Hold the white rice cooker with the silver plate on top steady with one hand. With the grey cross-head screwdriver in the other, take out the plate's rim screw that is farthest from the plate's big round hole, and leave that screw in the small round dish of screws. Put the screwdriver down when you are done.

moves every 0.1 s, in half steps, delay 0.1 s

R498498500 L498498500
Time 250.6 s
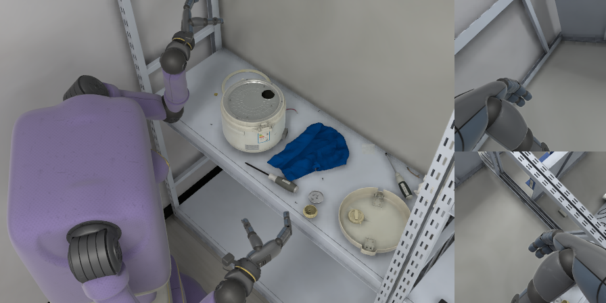C551 R508781420498500600600492502083t517489604i526592607m507592607e430831360 L476730570586498552549534420083t517511604i526408607m507408607e435812549

R498504500e502502491 L498504500e509514471
R498518500e501508479 L498516500e523540426
R500534498e501520471 L500534498e530556398
R500546498e499528471 L500546498e527562392
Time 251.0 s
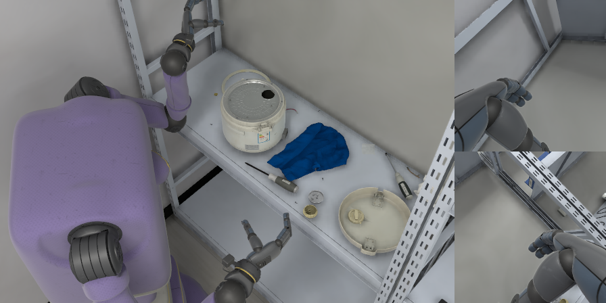C551 R508784420498500600600492502083t517489604i526592607m507592607e429832358 L476733570586498551549534420083t517511604i526408607m507408607e438816541

R498550499e498532474 L498550500e521556400
R496546501500500500500e499532478 L496546501e520546413
R496540501e503530479 L494542501e521536420
R496536501e504528476 L494534501e526526423
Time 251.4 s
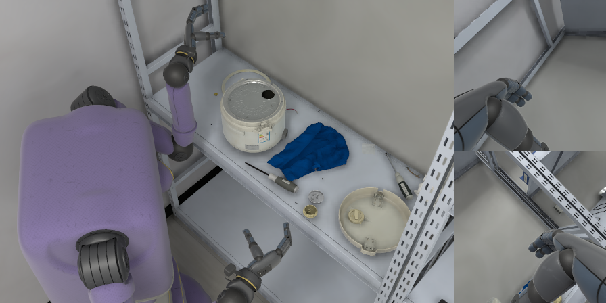C551 R508795420498500600600492503083t517489604i526592607m507592607e428838352 L476744570586498551549534420083t517511604i526408607m507408607e442828520

R496524501e510524475 L494522501e534510428
R496506499e509508479 Le523492436
Re506498490 L494498501
hold
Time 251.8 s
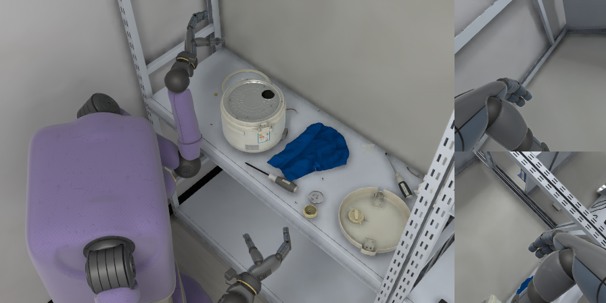C551 R508799420497500600600492503083t517489604i526592607m507592607e430843347 L476748570586498551549534420083t517511604i526408607m507408607e449830505

R497500503
hold
L500500500
L501496496500502498500
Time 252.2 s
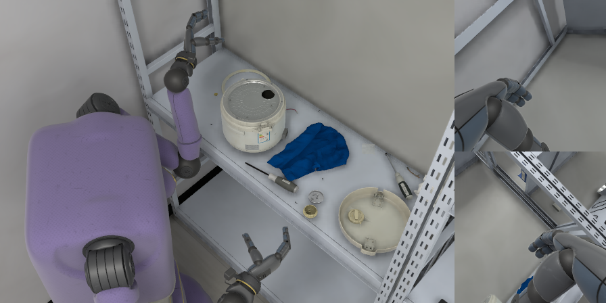C551 R508799420497500600600492503083t517489604i526592607m507592607e430842347 L476748570586498551549534420083t517511604i526408607m507408607e448830504

L509490487501506498500
L523480476503512497500e503496505
L536472462505520497500e506496515
L547466447508528498500e509494518
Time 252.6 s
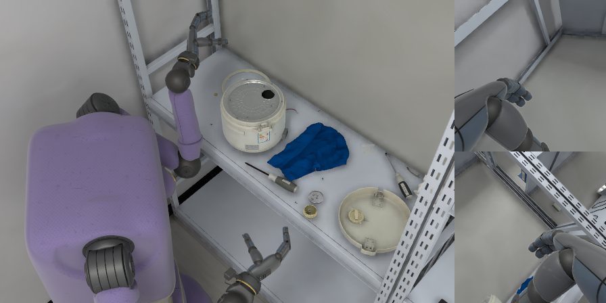C551 R508799420497500600600492503083t517489604i526592607m507592607e430842347 L480746566589496546544535417083t517511604i526408607m507408607e449829504

L557462430510532500500e511490520
L563460412513538501500e512488524
L569464396513542503500e513488528
L571470379515546509500e516484531
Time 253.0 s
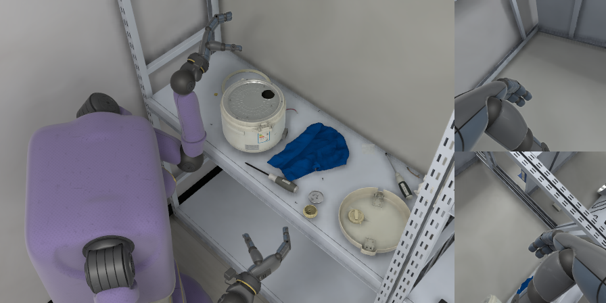C551 R508799420497500600600492503083t517489604i526592607m507592607e430842347 L493738549597493521522542412083t517511604i526408607m507408607e451827508

L572484367518546514500e515482535
L569500355521546519500e514482538
L566522352521546528500e514478540
L559538349522544532500e518472539
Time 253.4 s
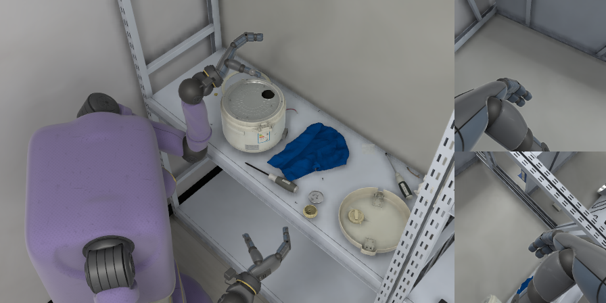C551 R508799420497500600600492503083t517489604i526592607m507592607e430842347 L510737518599505488487554417083t517511604i526408607m507408607e454823515

L552550351521540534500e521464534
L543560357520536538500e522456532
L534574372521528542500e522450530
L528588396523518544500e519450528
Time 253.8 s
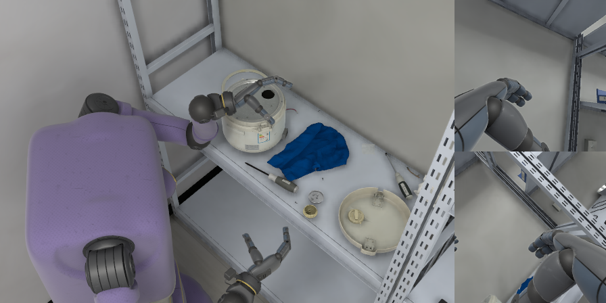C551 R508799420497500600600492503083t517489604i526592607m507592607e430843347 L521750486587534465451557433083t517511604i526408607m507408607e459816522

L525600426523510544500e517450529
L522604455521500544500e514450530
L520606481523492544500e513450526
L518598506523486542500e510452524
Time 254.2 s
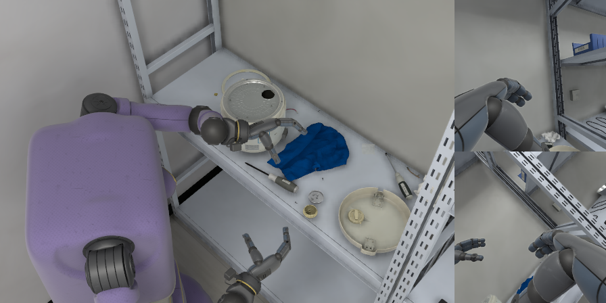C551 R508799420497500600600492503083t517489604i526592607m507592607e430843347 L527772472570565470432547444083t517511604i526408607m507408607e462805528

L515594527522480538500e506456525
L511580545520474532500e503458522
L508568556519472528500e503460520
L504556559516474525500e502466518
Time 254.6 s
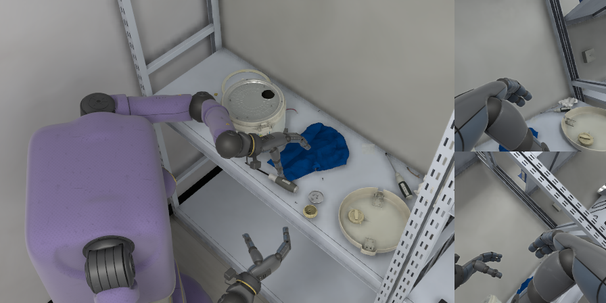C551 R508799420497500600600492503083t517489604i526592607m507592607e430842347 L530792479553585492430538439083t517511604i526408607m507408607e464795533

L502544559514474521500e501470514
L501532553512476516500e500474510
L497522546511480512500e500478508
L497514536508484508500e500486506
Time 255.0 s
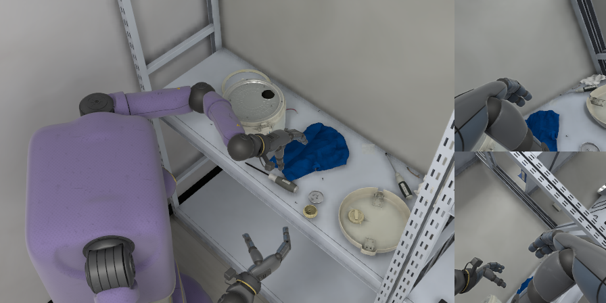C551 R508799420497500600600492503083t517489604i526592607m507592607e430842347 L530802492540591509438535430083t517511604i526408607m507408607e464788537

L498508525503490505500e499492504
L497502513e499496504
hold
L496498501502500500500
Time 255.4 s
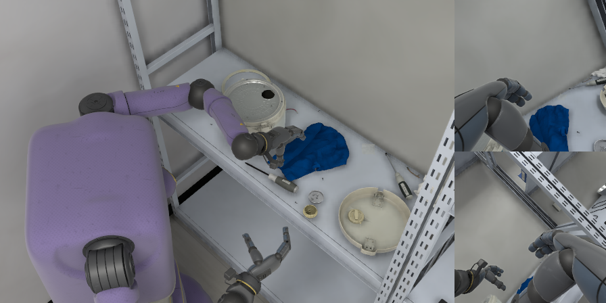C551 R508799420497500600600492503083t517489604i526592607m507592607e430842347 L530804496536592514441534427083t517511604i526408607m507408607e464786538

hold
L498498500500500500500
L498502500499500502500t500490501i500511500m500511500
L498510500500498506500t500489501i500512500m500512500e502496493
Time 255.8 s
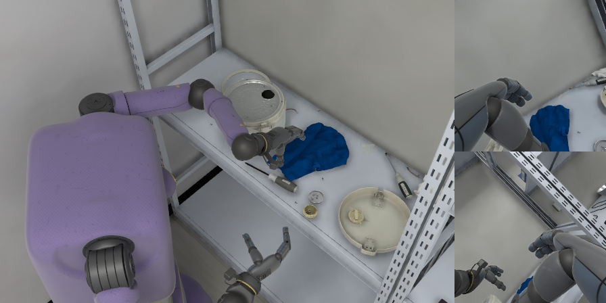C551 R508799420497500600600492503083t517489604i526592607m507592607e430842347 L530804496536592515441535427083t517511604i526408607m507408607e464786538

L500524500503496512500t500487501i500512500m500512500e503490489
L501540498504494517500t500488500i500511500m500511500e507486478
L503556495504492526500t500496500i500503500m500501500e508490467
L503566497506490532500t500484500i500511499m500506500e508508457
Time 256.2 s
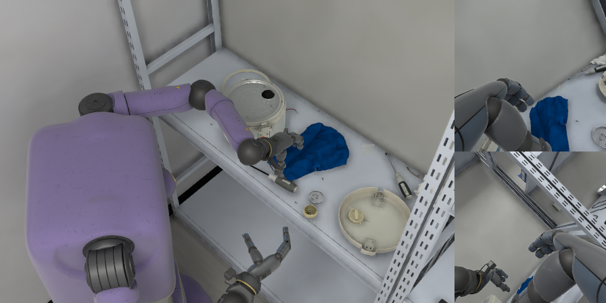C551 R508799420497500600600492503083t517489604i526592607m507592607e430842347 L530811496525595518440530426056t517495606i526424607m507424607e465784535

L505574497505490536500t500497500i500502500m500501500e508518449
L505578495505490538500t501484499i500512499m500506500e507524436
L505574495507490535500t500503500i500502500m500502500e503516431
L503566497505490530500i500501500m500501500e502512432
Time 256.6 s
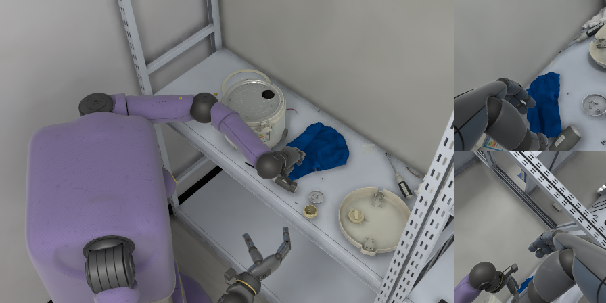C551 R508799420497500600600492503083t517489604i526592607m507592607e430843347 L531828495497597522440516422040t517485606i526429607m507429607e466787525

L502550500504492524500
L500534500502496516500
L498518500502498508500
hold
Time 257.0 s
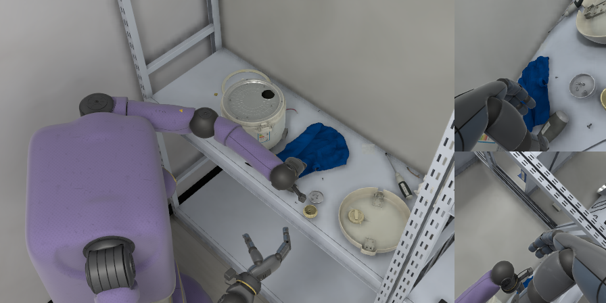C551 R508799420497500600600492503083t517489604i526592607m507592607e430843347 L532838494481595524442509419046t517490606i526429607m507429607e466790512

L499498502500500500500
hold
hold
L495502503
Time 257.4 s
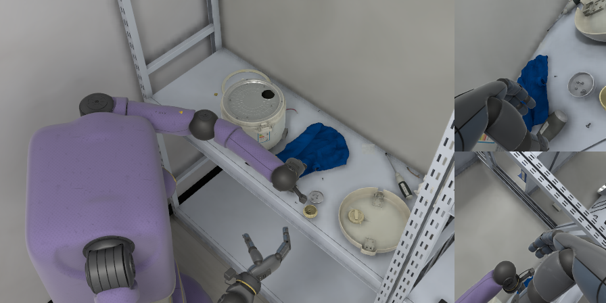C551 R508799420497500600600492503083t517489604i526592607m507592607e430843347 L532839494480595524442509419046t517491606i526429607m507429607e466791511

L495508505
L496518509
L497526511
L495532512
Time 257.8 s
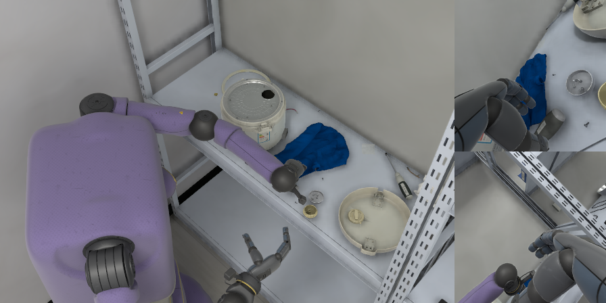C551 R508799420497500600600492503083t517489604i526592607m507592607e430843347 L532842495480595524442509419046t517491606i526429607m507429607e466792511

L495534512
L496530509
L496526507
L497518503
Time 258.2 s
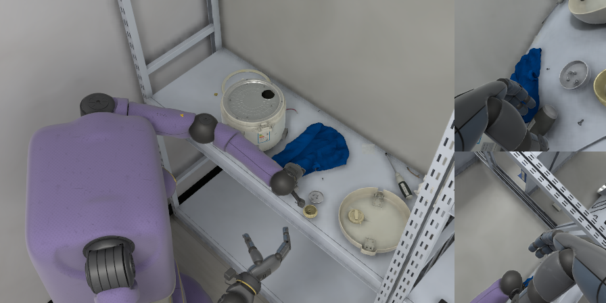C551 R508799420497500600600492503083t517489604i526592607m507592607e430843347 L532849497480595525442509419046t517491606i526429607m507429607e465796512

L496514501
L496510501
hold
L497500503
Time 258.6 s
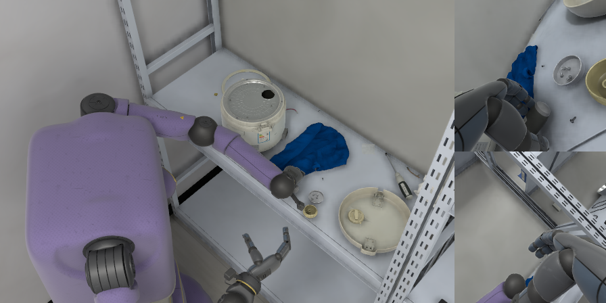C551 R508799420497500600600492503083t517489604i526592607m507592607e430843347 L532853497480595525442509419046t517491606i526429607m507429607e465798511

Lt500495500i500505500m500505500
hold
Li500505500m500505500
Lt500496500i500505500m500505500
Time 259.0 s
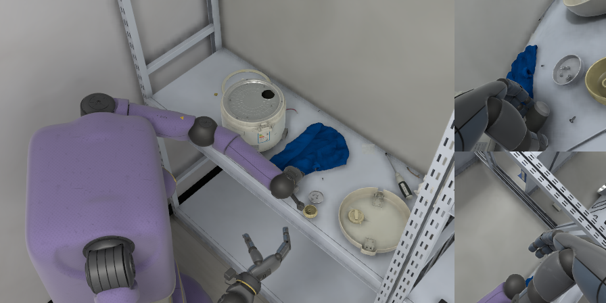C551 R508799420497500600600492503083t517489604i526592607m507592607e430843347 L531853497480595525442509419038t517487606i526433607m507433607e465798511

Lt500496500i500505500m500505500
Lt500496500i500505500m500505500
Lt500495500i500505500m500505500
Lt500495500i500505500m500503500
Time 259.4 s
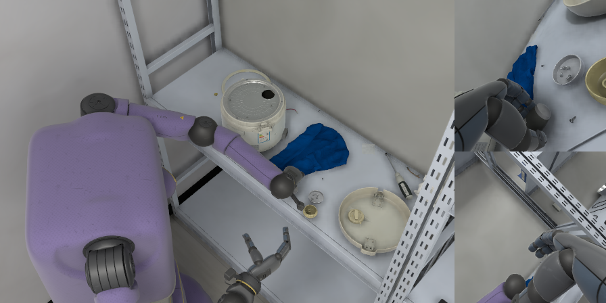C551 R508799420497500600600492503083t517489604i526592607m507592607e430843347 L532853497480595525442509419030t517483606i526438607m507438607e465798511

Lt500500499i500506500m500500499
Lt500493498i500505498m500503499
Lt501479494i500514495m500508497
Lt503466488i500522491m500512496
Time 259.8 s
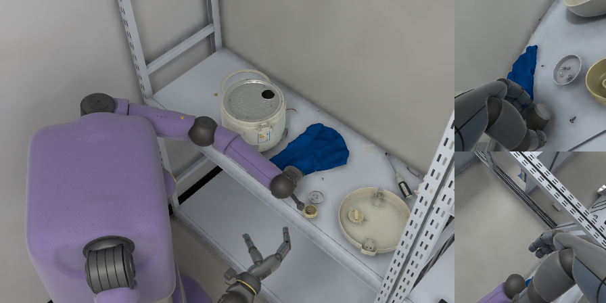C551 R508799420497500600600492503083t517489604i526592607m507592607e430843347 L532853497480595525442509419026t517482605i526440606m507440606e465798511

Lt504464485i500524489m500513495
Lm500514495
Lt503465485i500524488
hold
hold
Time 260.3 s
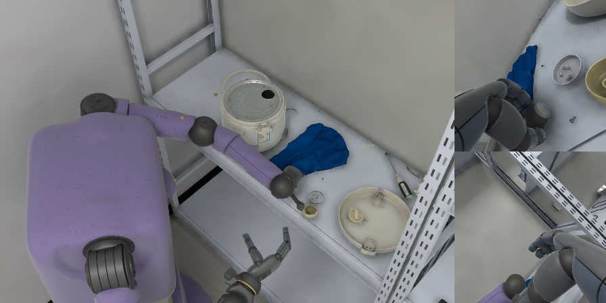C551 R508799420497500600600492503083t517489604i526592607m507592607e430843347 L531853497480595525442509419024t517480605i526441606m507441606e465798511

hold
hold
L495494503
hold
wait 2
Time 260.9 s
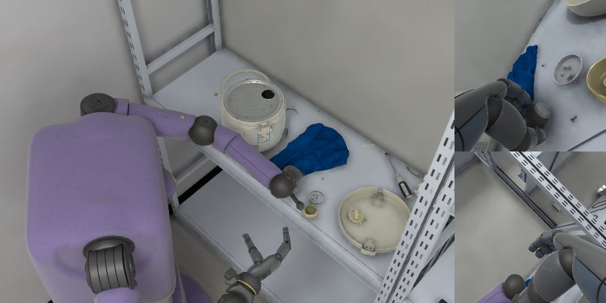C551 R508799420497500600600492503083t517489604i526592607m507592607e430843347 L531853497480595525442509419024t517480605i526441606m507441606e465798512

L496492501500502500500
L496486499500504500500
L500478494500512500500
L505472486500522500500
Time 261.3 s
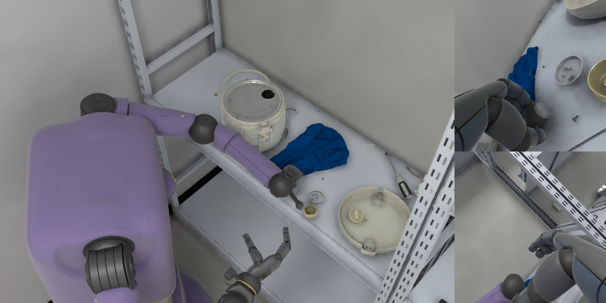C551 R508799420497500600600492503083t517489604i526592607m507592607e430843347 L531851497481595525440509421024t517480605i526441606m507441606e465798513

L507470478500534500500
L505472472500542500500e504478524
L499478471500548500500e504480532
L491486473498550500500e500494541
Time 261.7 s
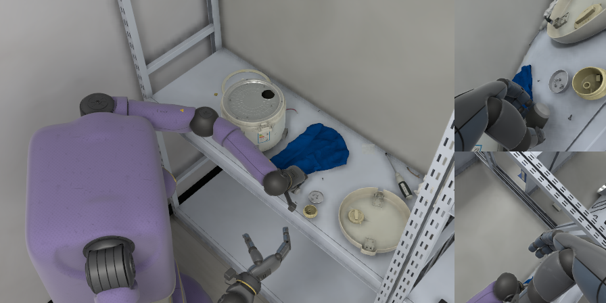C551 R508799420497500600600492503083t517489604i526592607m507592607e430843347 L533845491489595530418509443024t517480605i526441606m507441606e466793519

L485490479498552500500e495510553
L477494489500552500500
L472498503500552500500
L471502515498552500500
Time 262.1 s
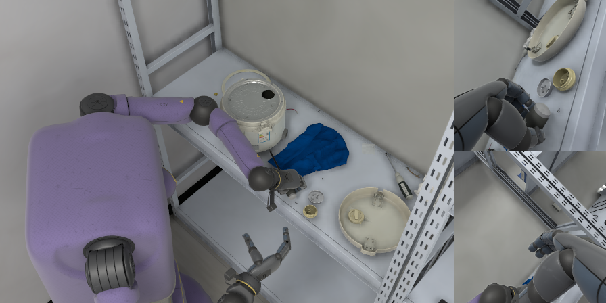C551 R508799420497500600600492503083t517489604i526592607m507592607e430843347 L530844488501595532403509478024t517480605i526441606m507441606e464794532

L472508528498552500500
L476512535500550500500e471496583
L482518537500542500500e472496569
L487520532498534500500
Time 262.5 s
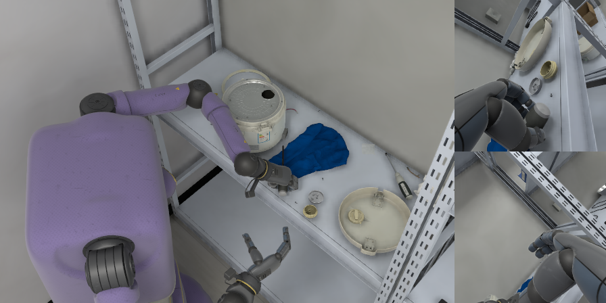C551 R508799420497500600600492503083t517489604i526592607m507592607e430842347 L526847494512595530401509511024t517480605i526441606m507441606e460794546

L491520521498522500500
L495516512500512500500
L497510503500506500500
L498506500500504500500t501473490i500519492m500511496
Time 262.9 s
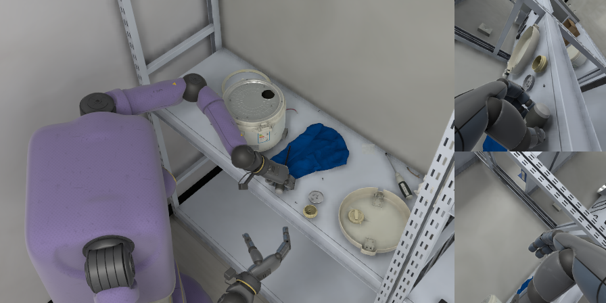C551 R508799420497500600600492503083t517489604i526592607m507592607e429842347 L525852497516595527404509526024t517480605i526441606m507441606e456795554

L498502500t500490498i500507498m500504499
Lt500501500i500499500m500499500
Lt500503500i500497500m500497500
Lt500504500i500495500m500495500
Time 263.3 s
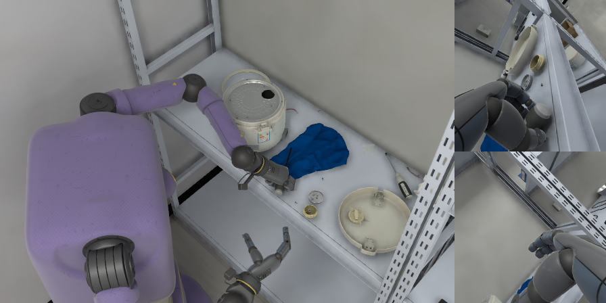C551 R508799420497500600600492503083t517489604i526592607m507592607e430842347 L525852497516595527404509527028t517482606i526439607m507439607e456795554

Lt500510500i500489500m500489500
Lt500508500i500492500m500491500
Lt500504500i500495500m500495500
hold
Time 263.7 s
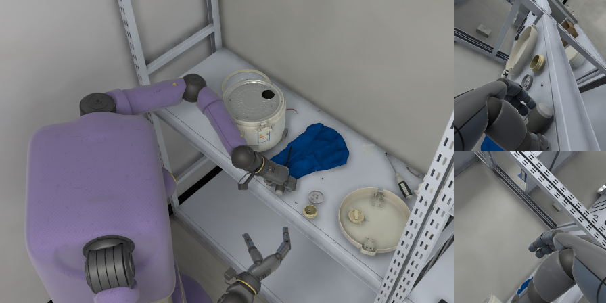C551 R508799420497500600600492503083t517489604i526592607m507592607e430842347 L525852497516595527404509527045t517490606i526430607m507430607e456795554

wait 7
L498498500506498499500
L498498499515498494500
L497498497527498491500
L497500497538496488500
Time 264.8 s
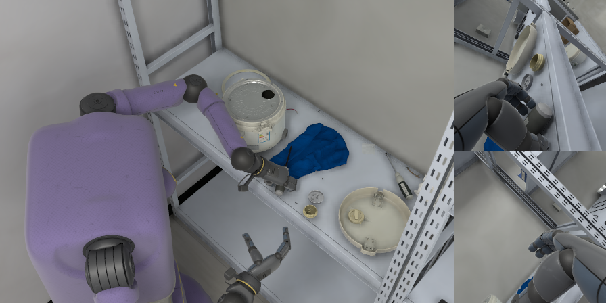C551 R508799420497500600600492503083t517489604i526592607m507592607e430842347 L525852497517593532404509526045t517490606i526430607m507430607e457795553

L498502499548496486500e528494439
L498504499554494485500
L500504498556494484500
L497506497558494484500
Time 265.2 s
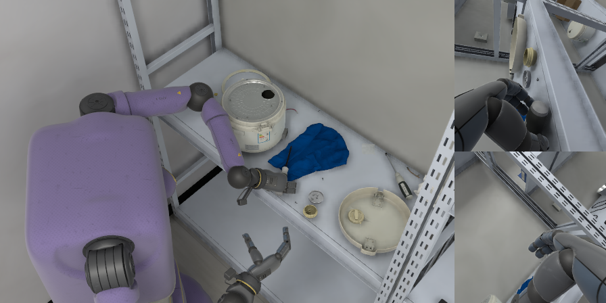C551 R508799420497500600600492503083t517489604i526592607m507592607e430842347 L525853498524575561404509526045t517490606i526430607m507430607e462795541

L498508499558494484500
L498508500556494484500
L498508500550496486500e495544439
L498506500544496487500e487554456
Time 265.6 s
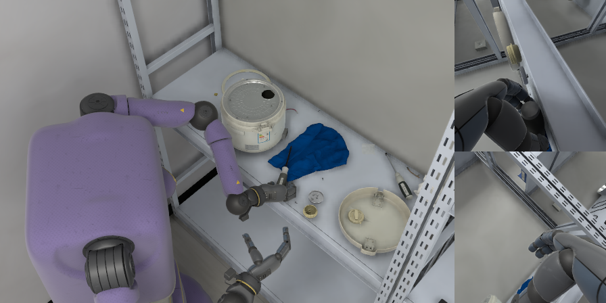C551 R508799420497500600600492503083t517489604i526592607m507592607e430842347 L525854498527540588404509525045t517490606i526430607m507430607e464799525

L496506501533498492500
L498502500519498495500t500493500i500505500m500505500e491526482
hold
L499498502501500498500i500505500m500505500
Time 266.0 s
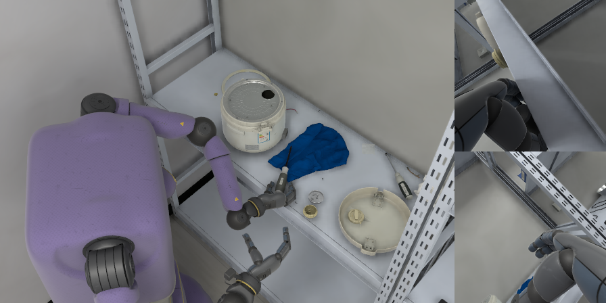C551 R508799420497500600600492503083t517489604i526592607m507592607e430843347 L525854498526515595404509525043t517489606i526430607m507430607e462807518

Lt500496500i500505500m500505500
L497498503500500500500t500496500i500505500m500505500
Li500505500m500505500
Lt500496500i500505500m500505500
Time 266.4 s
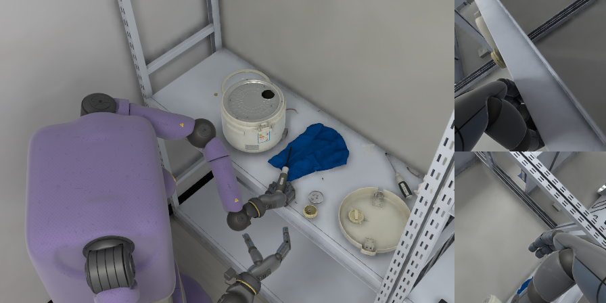C551 R508799420497500600600492503083t517489604i526592607m507592607e430843347 L525854498526514595404509525030t517483606i526437607m507437607e462808518

Lt499496500i500506500m500503500
Lt499501500i500506500m500500499
Li500506500
Lt501486497i500510497m500506498
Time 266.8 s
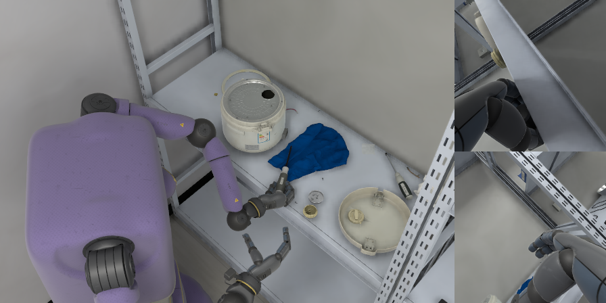C551 R508799420497500600600492503083t517489604i526592607m507592607e430843347 L525854498526514595404509525026t517482606i526440607m507440607e462808518

Lt503471491i500518493m500510497
Lt503469489i500519492m500511496
Lt502474491i500517493m500510497
Lt503471489i500521491m500512496
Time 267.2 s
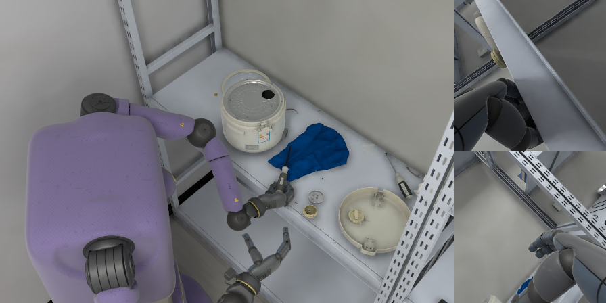C551 R508799420497500600600492503083t517489604i526592607m507592607e430843347 L525854498526514595404509525022t517479606i526441607m507441607e462808518

Lt503468487i500523489m500513495
Lt504465484i500525487m500515494
Rt501500500
Rt516511503i500507498m500507498 Lt503465484
Rt539535498i500522492m500522492 Li500525488
